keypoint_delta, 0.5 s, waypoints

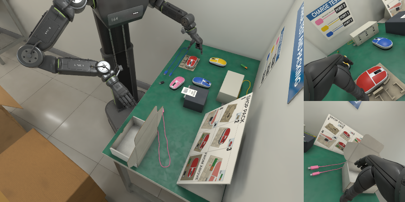R -116 738 594, 36 92 -12, 54 -32 -78, 81, tips 13 -10 103, 18 89 104, 3 90 105, -11 90 102, -24 88 86. L 284 784 1061, -10 98 -17, -88 0 48, 61, tips 13 11 103, 13 -89 104, 5 -37 62, -9 -34 55, -18 -33 50. Base. Camera 1676, -1 78 62, 100 1 0

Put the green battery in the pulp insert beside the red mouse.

R500500500500500500500500500t500500500i500500500m500500500r500500500 L500498500525500486474500514t500483501i499527502m500500500l500500499 B500500500
